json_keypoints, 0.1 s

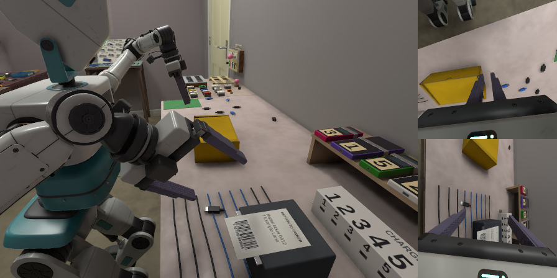R 445 -294 143, 66 35 -67, 73 -8 68, 125. L 396 250 139, 28 -2 -96, 5 100 0, 20. Camera 405 -637 405, 8 89 -46, 100 -10 -1
{"right": {"points": [366.3, -336.3, 223.4, 392.2, -287.9, 94.5, 498.1, -299.9, 192.4]}, "left": {"points": [363.1, 252.2, 254.0, 397.3, 270.0, 138.6, 395.1, 229.9, 138.8]}}

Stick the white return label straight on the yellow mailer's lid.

{"right": {"points": [352.5, -388.2, 216.9, 388.9, -342.4, 89.6, 484.4, -344.7, 198.3]}, "left": {"points": [363.1, 252.1, 253.9, 397.3, 270.1, 138.5, 395.2, 230.0, 138.6]}}
